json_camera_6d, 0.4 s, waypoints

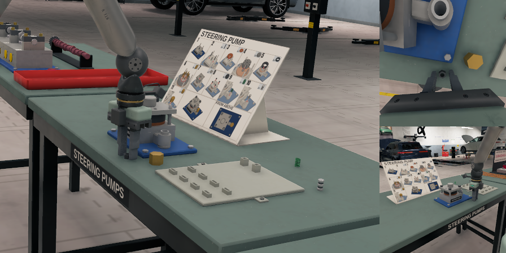R -152 64 1513, -7 96 25, 71 23 -67, 31. Base. Camera 460, 7 -96 -25
{"arm": {"position": [-0.152, 0.064, 1.513], "rotation": [0.701, -0.132, 0.701, 0.710, 0.228, -0.666], "gripper": 0.031}, "base": [0.000, 0.000, 0.000]}

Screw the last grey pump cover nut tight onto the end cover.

{"arm": {"position": [-0.152, 0.064, 1.513], "rotation": [0.701, -0.132, 0.701, 0.710, 0.228, -0.666], "gripper": 0.000}, "base": [0.000, 0.000, 0.000]}
